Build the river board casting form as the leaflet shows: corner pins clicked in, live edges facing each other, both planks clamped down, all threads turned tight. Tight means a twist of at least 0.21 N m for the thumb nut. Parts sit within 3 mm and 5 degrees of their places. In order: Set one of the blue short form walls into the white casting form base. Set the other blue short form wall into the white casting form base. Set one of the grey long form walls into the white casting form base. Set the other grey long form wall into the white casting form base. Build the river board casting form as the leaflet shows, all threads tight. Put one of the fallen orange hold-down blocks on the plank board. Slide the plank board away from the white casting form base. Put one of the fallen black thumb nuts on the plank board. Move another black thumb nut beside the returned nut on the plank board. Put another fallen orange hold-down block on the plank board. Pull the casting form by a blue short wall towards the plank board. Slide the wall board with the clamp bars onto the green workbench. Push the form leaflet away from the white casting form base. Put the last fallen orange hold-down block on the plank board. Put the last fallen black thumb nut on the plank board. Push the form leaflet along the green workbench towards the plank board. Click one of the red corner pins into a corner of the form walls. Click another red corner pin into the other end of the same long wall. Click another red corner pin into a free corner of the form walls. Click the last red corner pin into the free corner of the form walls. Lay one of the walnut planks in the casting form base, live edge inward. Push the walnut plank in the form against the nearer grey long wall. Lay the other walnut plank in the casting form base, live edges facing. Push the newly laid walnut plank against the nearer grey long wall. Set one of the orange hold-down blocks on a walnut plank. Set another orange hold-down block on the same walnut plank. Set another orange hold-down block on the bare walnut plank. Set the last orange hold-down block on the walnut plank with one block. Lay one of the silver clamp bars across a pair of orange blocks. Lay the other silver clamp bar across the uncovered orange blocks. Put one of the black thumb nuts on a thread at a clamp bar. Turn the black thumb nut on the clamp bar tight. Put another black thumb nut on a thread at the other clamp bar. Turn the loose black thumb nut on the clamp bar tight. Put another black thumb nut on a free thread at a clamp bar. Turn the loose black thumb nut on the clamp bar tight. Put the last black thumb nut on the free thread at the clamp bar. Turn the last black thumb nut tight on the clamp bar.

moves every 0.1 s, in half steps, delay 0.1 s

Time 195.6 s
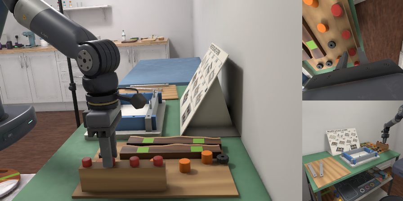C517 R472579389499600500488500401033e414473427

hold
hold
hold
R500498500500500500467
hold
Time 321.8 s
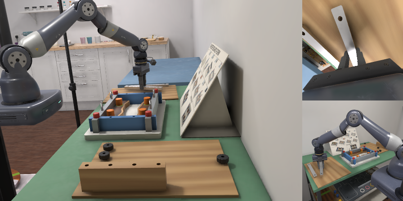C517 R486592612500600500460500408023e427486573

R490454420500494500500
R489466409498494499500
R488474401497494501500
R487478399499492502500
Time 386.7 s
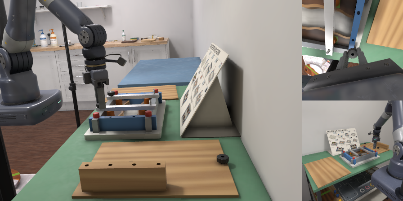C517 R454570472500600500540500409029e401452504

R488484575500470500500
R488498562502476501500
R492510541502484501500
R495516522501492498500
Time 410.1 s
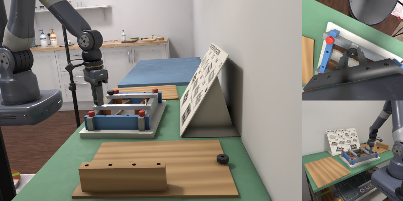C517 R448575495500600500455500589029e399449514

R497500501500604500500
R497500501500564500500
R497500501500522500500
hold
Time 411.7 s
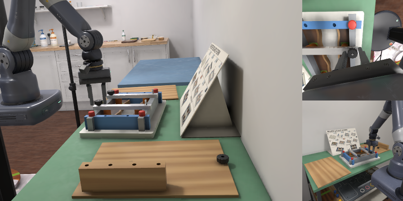C517 R448575495500600501402500480036e399449514

R497500501500390500500
R496500503500388500500
R498500504500392500500
R499500502500390500500
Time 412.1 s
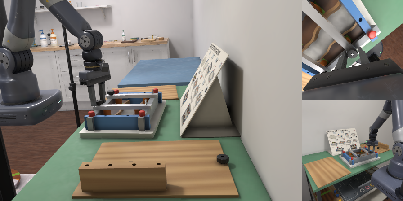C517 R448576495499600501449500414036e399449514

R499500502500388500500
R497500501500390500500
R496500503500388500500
R496500503500390500500
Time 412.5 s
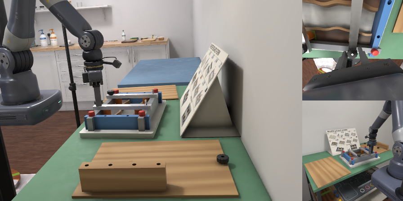C517 R448576495499600500530501405036e399449514

R499498502501390498500
R499498502501390498500
R499500502500392500500
R499500502498392499500
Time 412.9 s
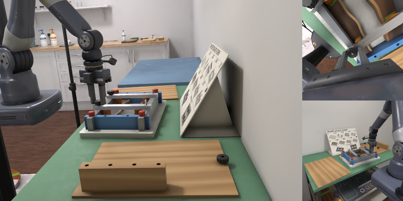C517 R448575495499600500591501458036e399449514

R499500502498390499500
R498500504500390500500
R499500502500390500500
R497500501500390500500
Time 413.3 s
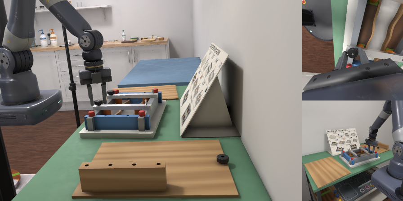C517 R448576495499600500596501529036e399449514

R497500501500398500500
R499500502500436500500
R499498502500476500500
hold
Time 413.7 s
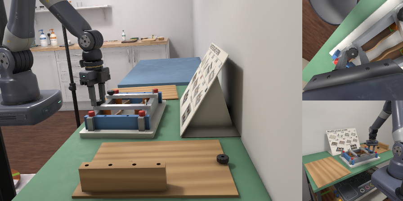C517 R448576495499600500555501584036e399449514

hold
R498500504498546499486
R498500504498592499500
R499500502500610500500
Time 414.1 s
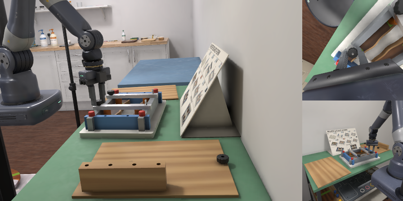C517 R448575495499600499572501569030e399449514

R497500501500610500500
R497500501500610500500
R497500501500610500500
R497500501500610500500
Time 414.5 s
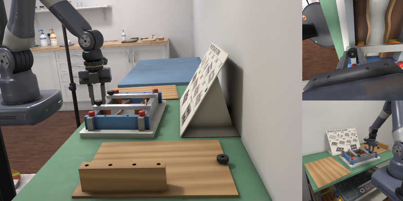C517 R448575495499600500600501494029e399449514

R497500501498612499500
R497500501498610499500
R497500501500612500500
R497500501500612500500
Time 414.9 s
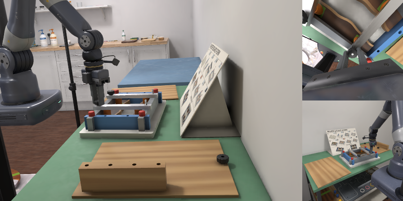C517 R448575495499600500562501422029e399449514

R497500501500612500500
R497500501500610500500
R497500501500610500500
R497500501500610500500
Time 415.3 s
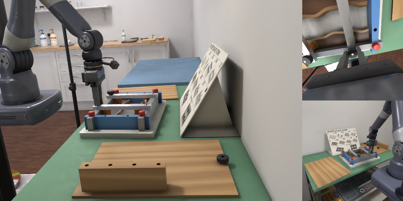C517 R448576495499600501483500401029e399449514

R497500501500612500500
R497502501500608500500
R497502501500610500500
R497502501500612500500
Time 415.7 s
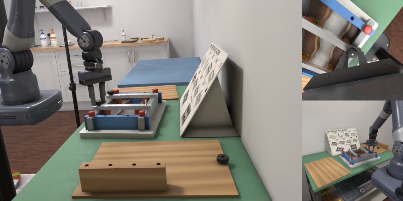C517 R448576495500600500415500447029e399449514

R497502501500608500500
R497502501500610500500
R497502501500610500500
R497502501500610500500
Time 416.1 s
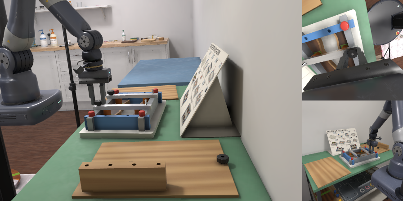C517 R448576495500600500404500527029e399449514

R497502501500610500500
R497502501500612500500
R497502501500610500500
R497502501500608500500
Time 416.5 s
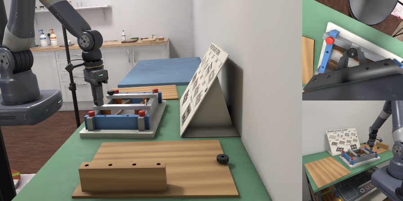C517 R448576495500600500456500590029e399449514

R497502501500600500500
R497502501500566500500
R497502501500524500500
hold
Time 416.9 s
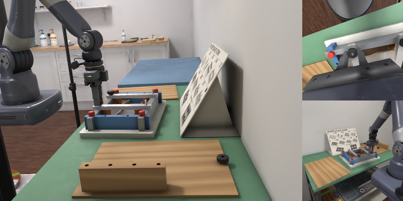C517 R448576495500600500513500599029e399449514

hold
R497502501500454500510
R497502501500406500507
R497502501500388500500
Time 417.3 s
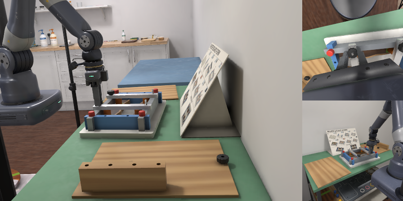C517 R448576495500600500490500600033e399449514

R499500502500390500500
R498498504500388500500
R498498504500388500500
R499500502500390500500
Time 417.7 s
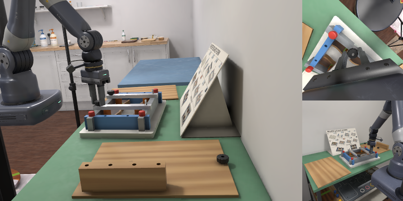C517 R448576495500600500420500559036e399449514

R499500502500388500500
R499500502500390500500
R498500504500390500500
R498500504500390500500
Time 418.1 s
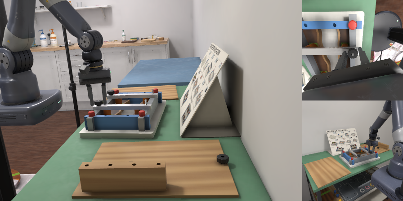C517 R448576495500600500402500480036e399449513

R497500501500390500500
R497500501500390500500
R499500502500390500500
R498498504500390500500
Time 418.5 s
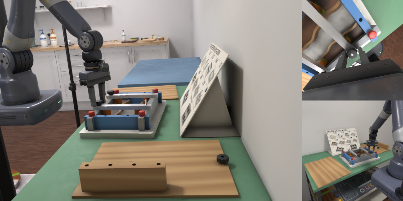C517 R448576495499600501449500414036e399449513

R499498502500388500500
R499500502500390500500
R499500502500390500500
R496500503500390500500
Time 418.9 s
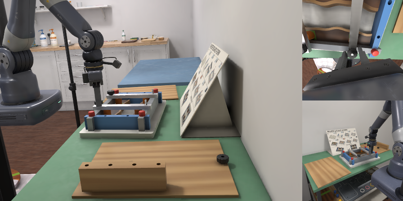C517 R448576495499600500530501405036e400449513

R496500503500390500500
R499500502500390500500
R499500502500390500500
R499500502500388500500
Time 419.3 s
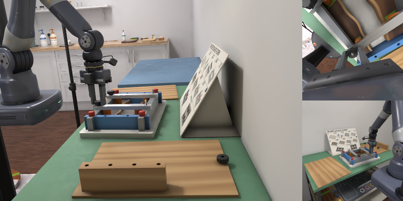C517 R448576495499600500591501458036e400449514

R496500503501390498500
R497500501501390498500
R499500502498388499500
R499500502498390499500
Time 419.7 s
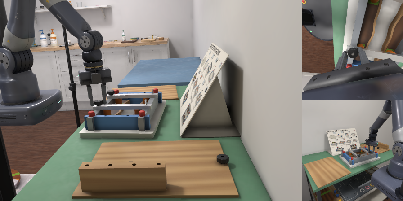C517 R448576495499600500592501539036e399449513

R498498504500396500500
R499498502500436500500
R499500502
hold
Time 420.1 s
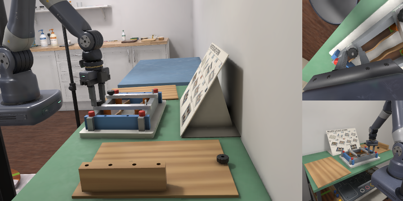C517 R448576495500600499554501584036e399449514

hold
R497500501500546500483
R499500502500590500500
R499500502500606500500
